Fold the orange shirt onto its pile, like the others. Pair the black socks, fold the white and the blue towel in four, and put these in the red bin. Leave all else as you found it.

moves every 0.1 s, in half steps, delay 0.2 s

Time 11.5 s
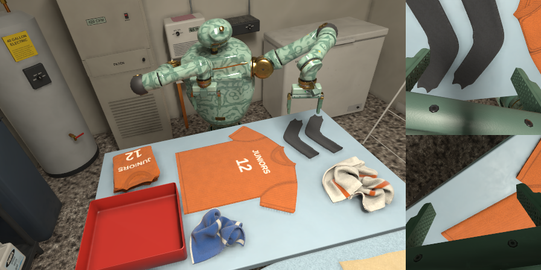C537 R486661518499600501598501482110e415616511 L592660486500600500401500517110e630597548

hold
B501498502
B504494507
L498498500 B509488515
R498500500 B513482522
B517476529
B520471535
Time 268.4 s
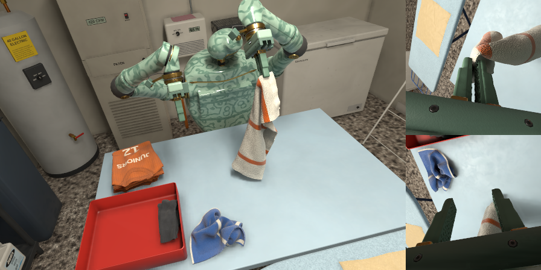C537 R467622437506594466480534592050e405604483 L540589435511578439469561573006e581590501

hold
hold
hold
hold
hold
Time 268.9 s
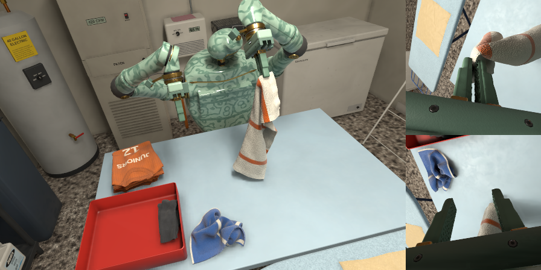C537 R467622437506594466480534592050e405604483 L540589435511578439469561573006e581590501

hold
R504504500496490502500 L510498501499490512500
R508510497490482505500 L522500500499480524500
R512514495489478507500 L532500499497476530500
R514514495489476507497 L538500498497476530500
R513516493489476507500 L542500498497476528500e540516502
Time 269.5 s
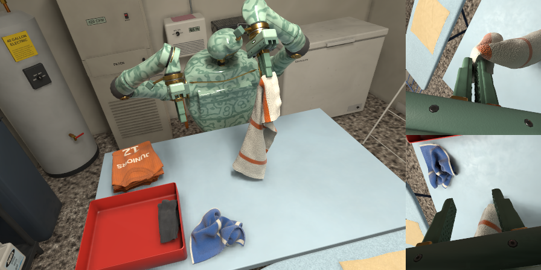C537 R468624436507592462469538587050e405605483 L543589434507579439453556568006e585590502

R513518493488478505500 L544500497497478528500e540518500
R515520492488478505500 L546500495497478528500e543514508
R517520490488478505500 L550500495497476530500e546512513
R517522490489478507500 L550500497497476530500e543514512
R517524492491476507497 L550500497497476528500
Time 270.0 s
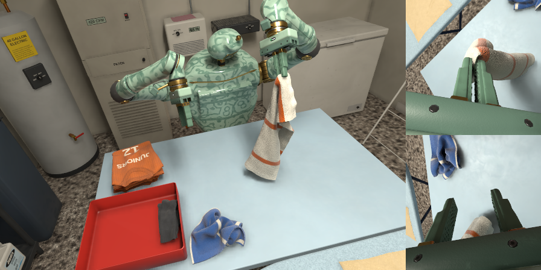C537 R472629434511589455450544575047e404609481 L555590433499578438427542554006e596594503

R517524492491476507500 L548502497497476528500
R519522492488478505500 L546502497497476528500
R519522492488478505500 L542502498497476528500
R519524494488478505500 L538500496497476528500
R519522494489478507500 L532502497497476528500
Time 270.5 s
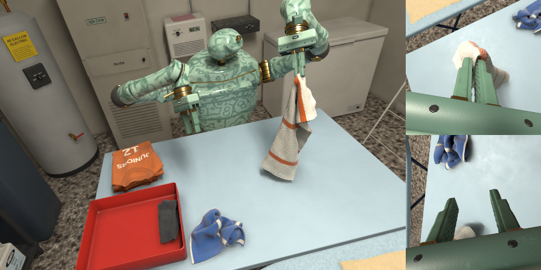C537 R477635431516585450433547558044e403613479 L568591432493576435408521534006e607598507

R519522494489476507497 L526502499495476531500
R522522496490478505500 L518504500495478529500
R522522500490478505500 L512504501499478528500
R520520502489478507500 L502508500505480526500
R520518502487476507500 L494514501510482523500
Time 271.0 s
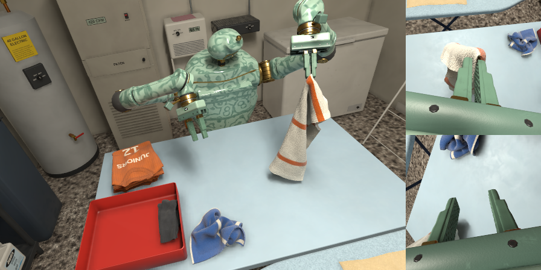C537 R483642430522581446421547538041e403618478 L574592431488572431401496513006e614602510

R523516504485476508500 L488522499514484521500
R527518507483476510500 L482528498516486520500
R529518511483478512500 L476536499516486520500
R532518515481478512500 L472542499516484520500
R536518516481478512500 L470546497516484520500
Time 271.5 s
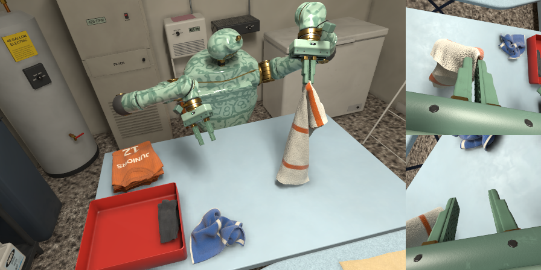C537 R489647431528575440411543514041e404620476 L571598430483577438403476497006e613602508

R538518518481476512500 L470548497516486520500
R540518518481476512500 L471546495516486520500
R540516520481478512500 L472544497516486520500
R543516522481478512500 L468546497516488514500
R541516522481478512500 L466546500515490508500
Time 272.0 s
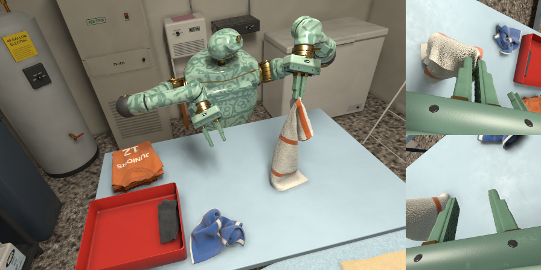C537 R499652435533568434407533488041e409621473 L563611429477582448410461479006e612606505

R538516520483478512500e527492489 L464550500517492504500
R539516522481476512500 L462552500517492504500
R538514520481476512500 L462554500517492504500
R534514521481476512500 L460554500517492504500
R532510517483478512500 L462550502517490504500
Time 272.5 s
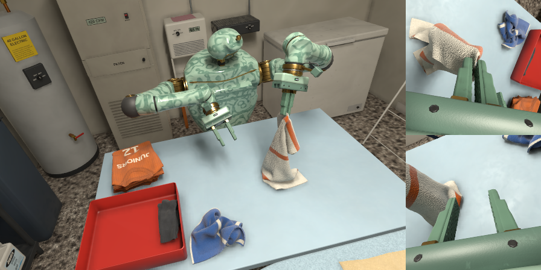C537 R510656441540561431409519464041e416620470 L553624428476588458415460466006e608608501

R528510517481478512500 L466546502517490504500
R524508514481478512500 L472538503517492504500
R519508510483478512500 L478530502514492503500
R511504507491486507500 L486516501508496501500
hold
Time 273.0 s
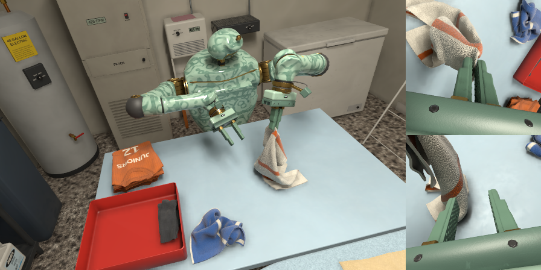C537 R517659444548554431417502444041e420620468 L545636428476592470419464453006e602610496

hold
hold
hold
hold
R498498500
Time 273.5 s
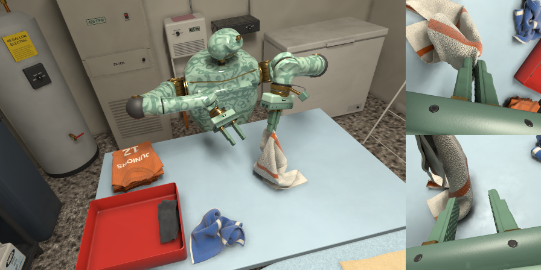C537 R517659445549554431419500442041e420620468 L544637428476593471420464453006e602611496

R498498500498500500500
hold
hold
hold
hold
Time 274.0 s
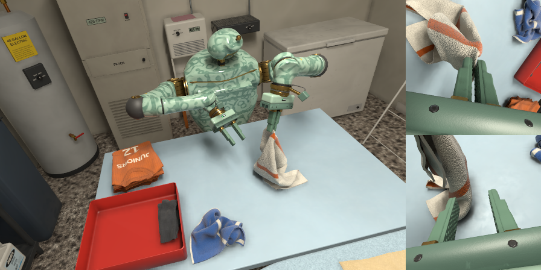C537 R517659444549553431419500442041e420620468 L544637428476593471420464453006e602611496

hold
hold
hold
hold
hold
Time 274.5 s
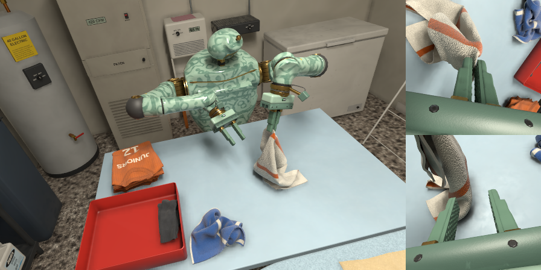C537 R517659444549553431419500442041e420620468 L544637428476593471420464453006e602611496

R482496504507500505500 L496500502502500500500
R463492508515498510500 L494502501502504498500
R445488510518496514500 L490504501502506496500
R437486511518496514500e445484536 L488506501502504496500
R429488512518498514500e440482541 L488508501502504496500
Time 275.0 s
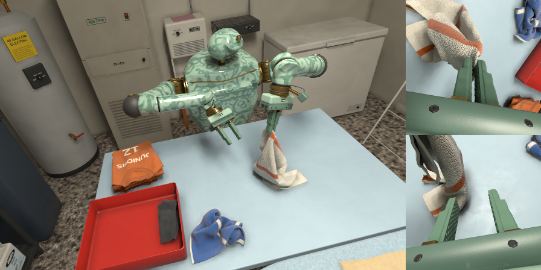C537 R510658445546562436419499441041e413619471 L543637428476593473418466454006e600611495

R425486514518498514500 L484510500500506496500
R421486514518498516500 L478516500500508496500
R421484514516498516500 L472526501502510496500
R423486514518498516500 L462542500502512496500
R427488514518498516500 L452554499502512496500
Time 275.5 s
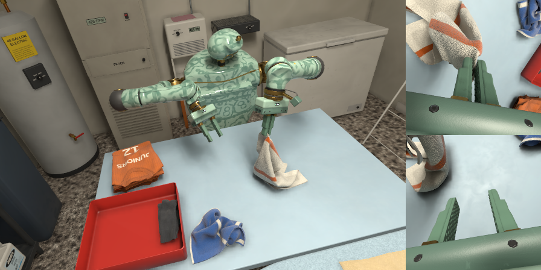C537 R491655449538576448421498439041e398617483 L538642428478594475414469459006e596612493

R435490513518498516500 L443566498502512496500
R447490514518498514500 L441572498500512498500
R459492516518498516500 L438578499500512498500
R474496517518498516500 L436580499502512496500
R488498517516494514500 L438578501502514496500
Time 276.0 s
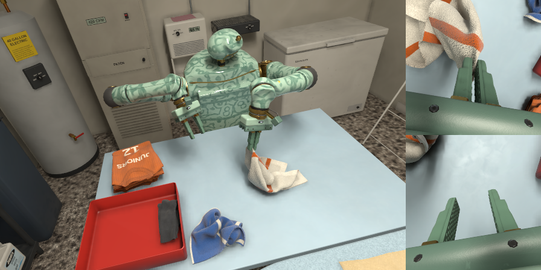C537 R475652452528588461423497437041e391616490 L524659427479595478409472468006e588621487

R498500516514490515500 L442574500500512498500
R504502518512490515500 L450564499500512498500
R508504517512490515500 L458554498500512496500
R510506517511488513500 L470538499500512496500
R514508515513488513500e525478485 L480524502502512498534
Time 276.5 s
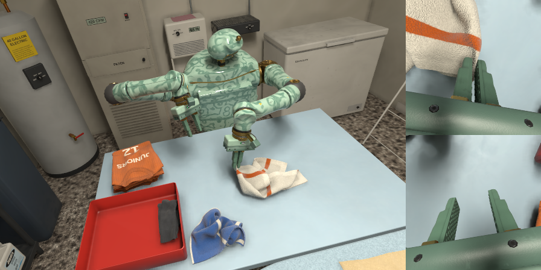C537 R474652456518595475428495431041e395612488 L509678426480596482405476478006e576631482

R516508514513488513500 L492510501
R517506510511488513500 L498502502500504498500
R519506508507490509500 L506496501498514496500
R523506504505492506500 L514490501499526492500
R528504503502492502500 L530484501499532492500
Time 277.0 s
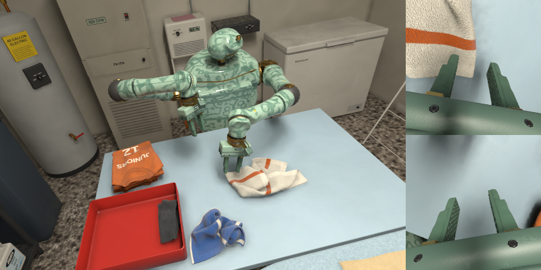C537 R478654459510599486436495423041e403607483 L507681426481597484403479487040e573634482

R534504502502490502500 L542480502499532490500
R539506504500490502500 L557474502499532490500
R542506502500492502500 L561468502499532490500
R544506501502492502500 L571464503499532490500
R546506501502492502500 L577464502499532490500
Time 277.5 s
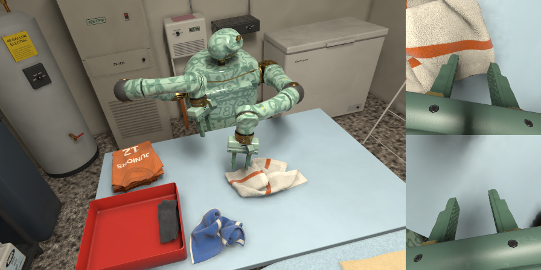C537 R487656460508599488443495418041e411606478 L519676426485598488402487516040e579632483

R546504501502490502500 L579464502499532492500
R544504501502490502500 L579462502499532490500
R544506501500492502500 L579462504501532490500
R542504502500492502500 L573464504501530490500
R536504502502492502500 L567468503499530490500
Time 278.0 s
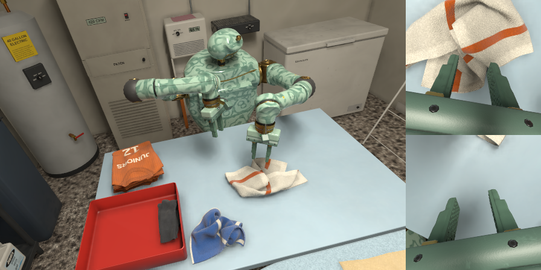C537 R499658460507599491450496414041e423605473 L539666427489599491411494544040e590628486

R532504501502490502500 L561470502499532490500
R528502501502490502500 L550474501499532490500
R522502502500492502500 L538480502499530490500
R512500503500496500500 L520488502499518494500
hold
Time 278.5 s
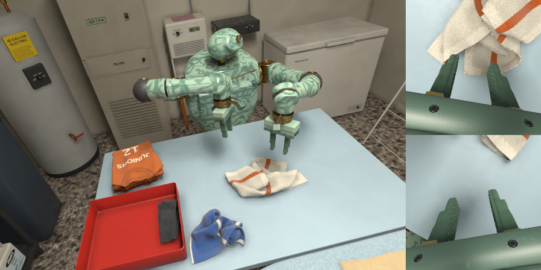C537 R508659460505600493457496410041e432604470 L554660427495600492427502568040e596625489

hold
hold
R508502497500506500500 L517500506502504498500
R515504494500512500500 L535502510502508498500
R523506492500516500500 L552504515502508498500
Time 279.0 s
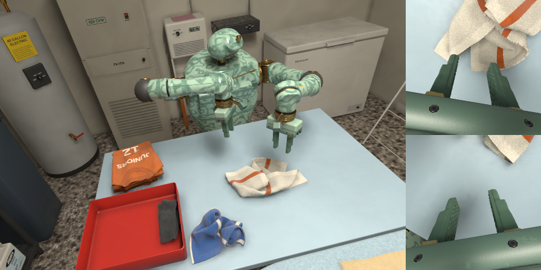C537 R509659459506600493456497410041e433604470 L556659428496600493429502571040e597625489

R527506489500516500500 L556506518504508498500
R529508489500516500500 L562506520504508498500
R531510487500516500500 L566506519504510498500
R537514486500518500500 L573506521502510498500
R541516484502520500500 L577506522502510498500
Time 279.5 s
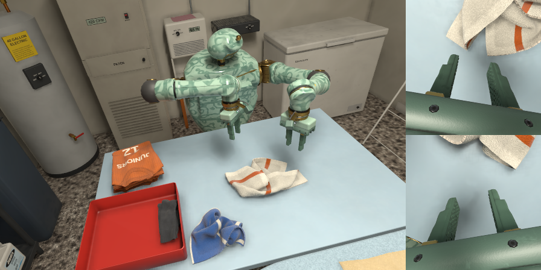C537 R516662456504600493444497417041e441605468 L571661432497600495435502576040e608627494

R548522483502520500500 L577506522504508498500
R552528478502522500500 L575506522504508498500e537516526
R558534476502522500500 L573506522504508498500
R562538475504522502500 L571506521504510498500
R564540477504522502500 L562504520504510498500
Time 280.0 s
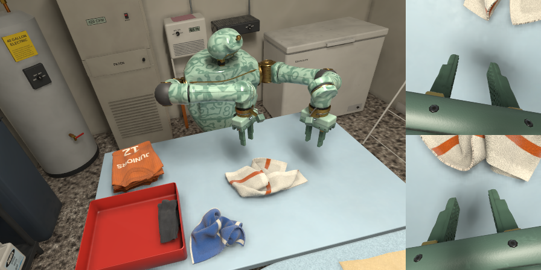C537 R529668451503600495429498429041e455610466 L591663437499600498442501581040e619631502

R564540475502522500500 L554504516502508498500
R562540475502522500500 L546502513502508498500
R558538476502522500500 L537502512502508498500
R554536478502522500500 L523500508502506498500
R548532481502520500500 L506500503
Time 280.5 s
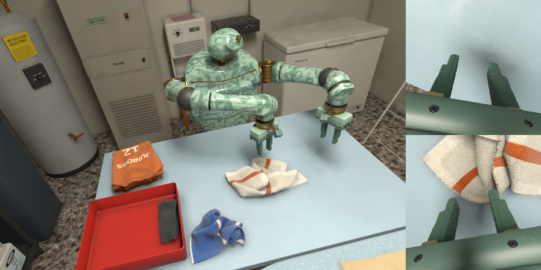C537 R545679444500600498416499445041e476619468 L605664441500600500449500586040e624632507

R541526484502520500500
R533520486502520500500
R519512492500514500500
hold
R500498500
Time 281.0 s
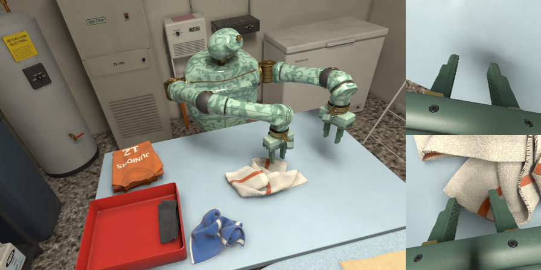C537 R555686440499600500408500460041e490627473 L606664442500600500450500586040e625632507

hold
hold
R500502502
R500508502
R500510502
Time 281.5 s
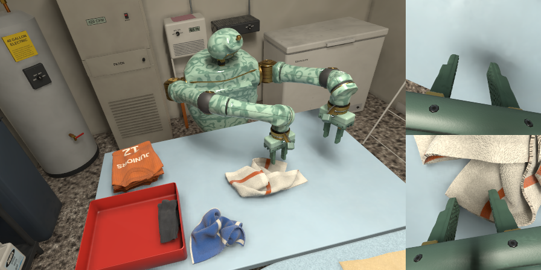C537 R555686440500600500408500460041e491627473 L606664442500600500450500586040e625632507

R502510502
R502510502
R502512502
R500510502
R500510504
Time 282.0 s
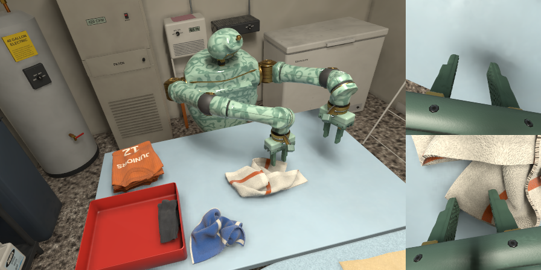C537 R556689441500600500408500460041e491629473 L606664442500600500450500586040e625632507

R502510504
R502510502
R502510502
R502510502
R502510502
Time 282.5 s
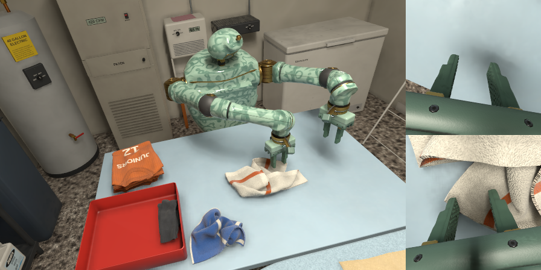C537 R556692441500600500408500460041e491631473 L606664442500600500450500586040e625632507

R500510502
R500510502
R500508502
hold
hold
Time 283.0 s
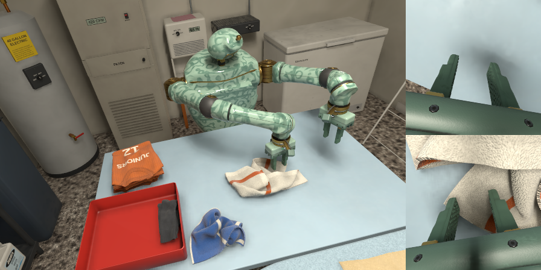C537 R556695441500600500408500460041e492632474 L606664442500600500450500586040e625632507

hold
R500500502
R500502502
R500504502
R498504500
R498504500
R498504500
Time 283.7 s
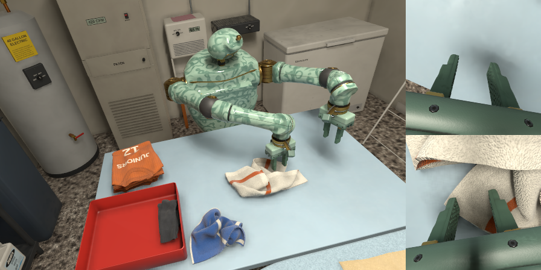C537 R557696441500600500408500460041e492633474 L606664442500600500450500586040e625632507

R500504502
R500506502500500500497
hold
hold
hold
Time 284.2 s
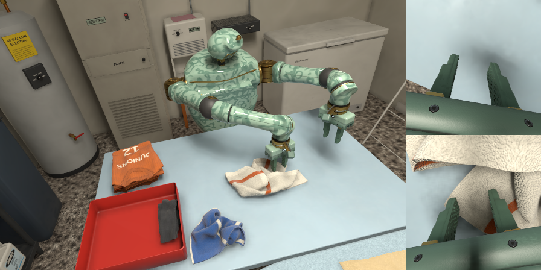C537 R557697441500600500408500460038e492634474 L606664442501600500450500586040e625632507

hold
R500504502500500500490
hold
R500504500500500500497
hold
R500504502500500500490
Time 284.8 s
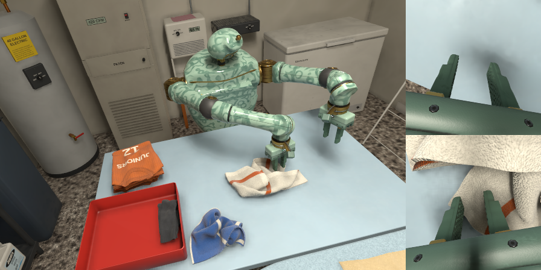C537 R557697441500600500408500460026e492634474 L606664442501600500450500586040e625632507

R500504502500500500490
R500506502500500500497
hold
R500504500502500500493
R500504500502500500493
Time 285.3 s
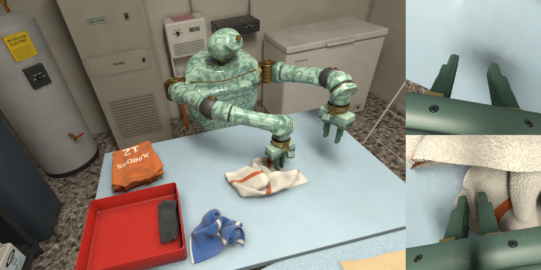C537 R557697441500600499408500460014e492634474 L606664442501600500450500586040e625632507

hold
hold
hold
R498506500500500500490
hold
hold
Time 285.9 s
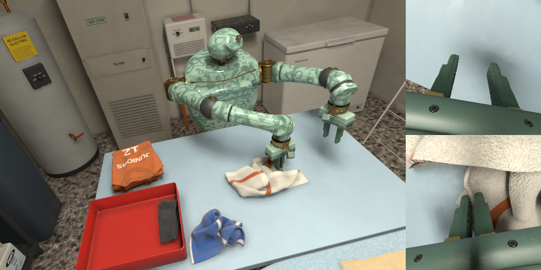C537 R557697441500600500408500460005e492634474 L606664442501600500450500586040e625632507

R500504500
hold
hold
R500488504
R499476506
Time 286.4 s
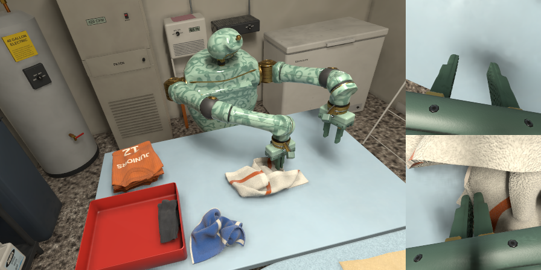C537 R557697441500600500408500460005e492634474 L606664442501600500450500586040e625632507

R499462508
R499454512
R499454512
R499460514
R496466517500496500500
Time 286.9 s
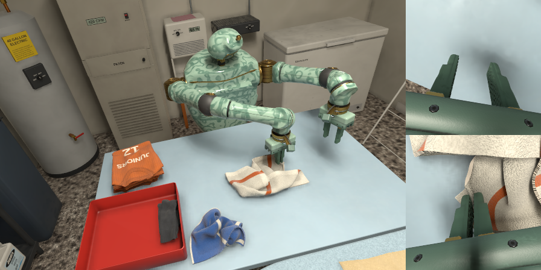C537 R557688443500600500408500460004e491628473 L606664442500600500450500586040e625632507

R490470523500492500500
R485474532500490500500
R482474538500490500500
R479476544500490500500
R475476549500490500500
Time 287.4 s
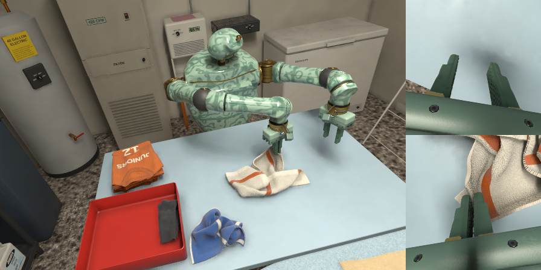C537 R554680450500600500411500455004e485621471 L606664442500600500450500586040e625632507

R471478553502490500500
R470480555502490500500
R470482557500488502500
R470482557500488502500
R470482555500490500500
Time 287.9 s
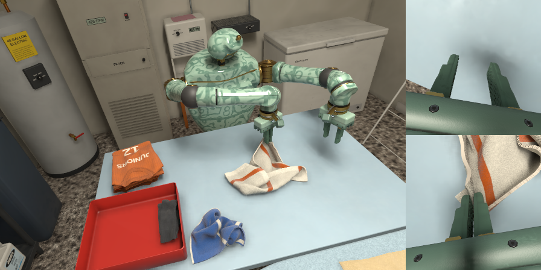C537 R547675463500600499415500447004e474614469 L606664441500600500450500586040e625632507

R471484553502490500500
R473486549502490502500
R475488545500490502500
R480488536500490500500
R485490528500490500500
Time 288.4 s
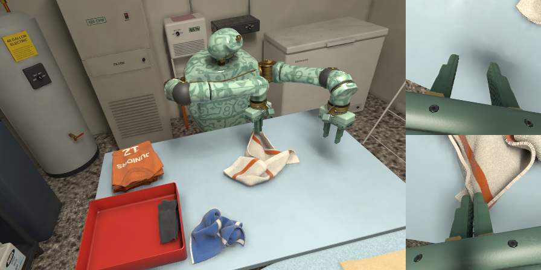C537 R539671476500600499421500439004e467610468 L606664442500600500450500586040e625632507

R492494517
R497498508500496500500
hold
hold
R499482494496500498500
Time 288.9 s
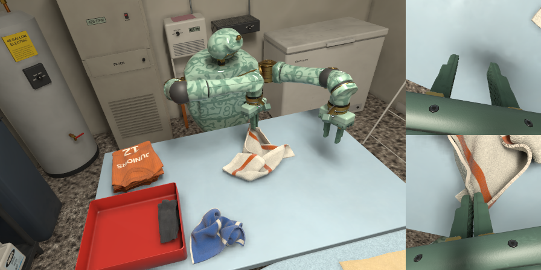C537 R537670480500600499424500435004e466609468 L606664442500600500450500586040e625632507

R499464488491500495500
R498450482487500493500
R498444480487498491500
R497438476487498493500
R497432474487500493500
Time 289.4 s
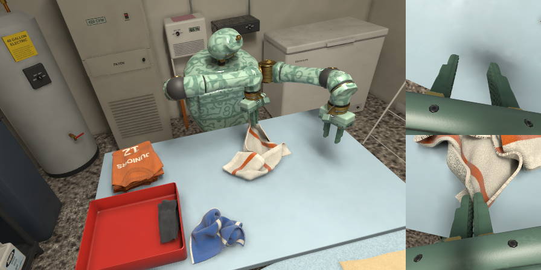C537 R537661476505600492424499435004e463604470 L606664442500600500450500586040e625632507

R497428474487500493500
R495428474487500493500
R495428474487498493500
R493432475487498493500
R493434475487500493500
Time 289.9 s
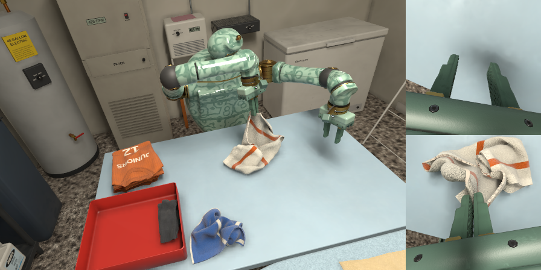C537 R536643469511598481424496436004e458594475 L606664442500600500450500586040e625632507

R491438475487500491500
R487440475487506491500
R481442476487510489500
R475444476487512489500
R469442475487514489500
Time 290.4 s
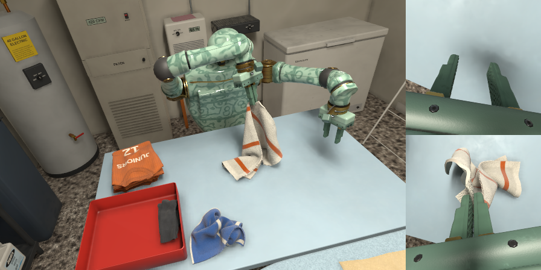C537 R534627462518594470421495439004e452588479 L606664442500600500450500586040e625632507

R463442472487514489500
R461446474487514489500
R461450474487514489500
R465454477489514489500
R470460481489514487500
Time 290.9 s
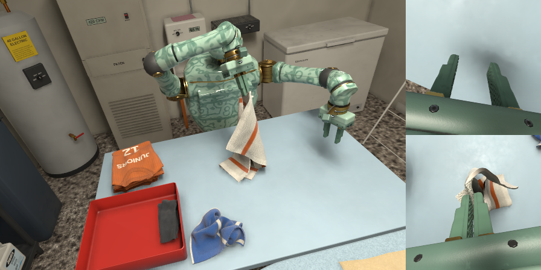C537 R525613455522587457414497449004e442584483 L606664442500600500450500586040e625632507

R476470486487512489500
R485482494491508493500
R496492498
R500498500500502500500
hold
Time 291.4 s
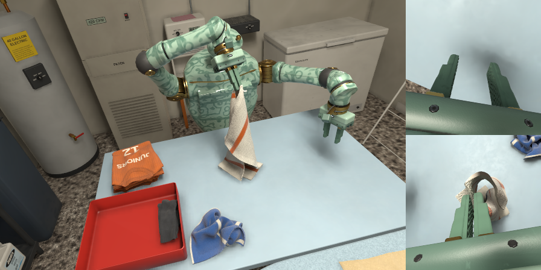C537 R520607451525582448410500457004e437583485 L606664442500600500450500586040e625632507

hold
hold
hold
hold
hold
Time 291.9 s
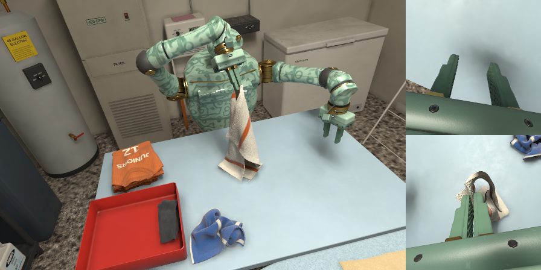C537 R520607451525582449410500457004e437583485 L606664442501600500450500586040e625632507

hold
hold
hold
hold
hold
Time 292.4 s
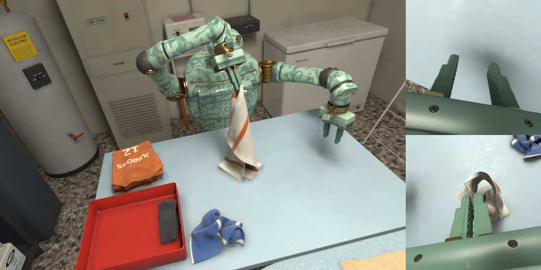C537 R520607451525582449410500457004e437583485 L606664442500600500450500586040e625632507

hold
hold
hold
hold
hold
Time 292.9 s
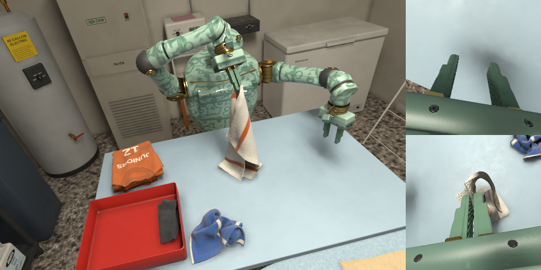C537 R520607451525582449410500457004e437583485 L606664442500600500450500586040e625632507

hold
hold
hold
hold
hold
